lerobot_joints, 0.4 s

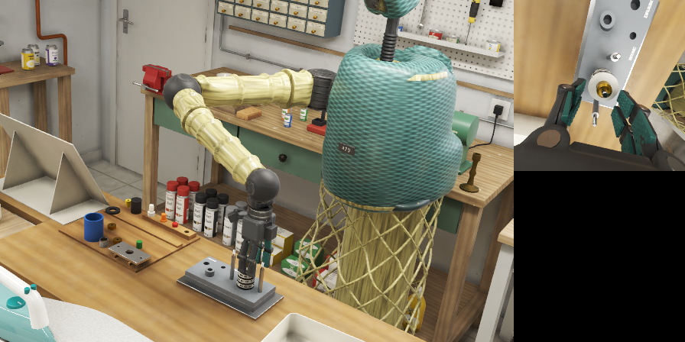R joints 94 20 77 100 -88 -78 -19, 696 82 119, 0 0 -100, -99 -14 0, 56. Torso joints 697. Camera 1878 1053 1042, -70 -59 -39, -67 74 9
{"j1.pos": 93.9, "j2.pos": 20.5, "j3.pos": 76.9, "j4.pos": 100.0, "j5.pos": -88.4, "j6.pos": -78.1, "j7.pos": -19.1, "grip.pos": 50, "t1.pos": 697.0}

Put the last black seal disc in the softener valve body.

{"j1.pos": 97.3, "j2.pos": 24.1, "j3.pos": 79.0, "j4.pos": 102.6, "j5.pos": -85.2, "j6.pos": -80.9, "j7.pos": -19.6, "grip.pos": 50, "t1.pos": 696.2}
